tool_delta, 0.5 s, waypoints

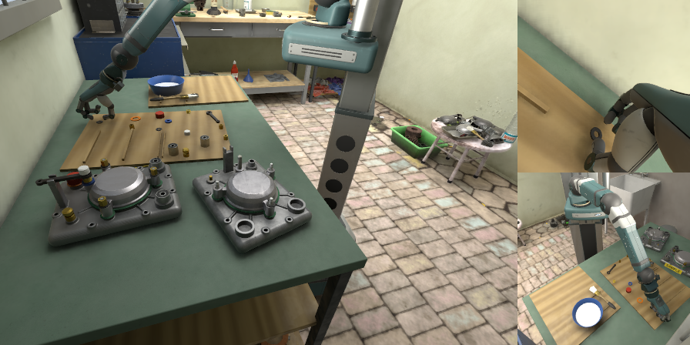R -515 436 854, -4 100 -1, -99 -4 -15, 16, tips 17 25 106, 17 68 108, 6 43 74. Base. Camera 1251, 3 59 81, 100 -6 0

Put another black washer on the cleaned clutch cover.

R501500512500500501501t500499500i500500501m500500500 B499500500
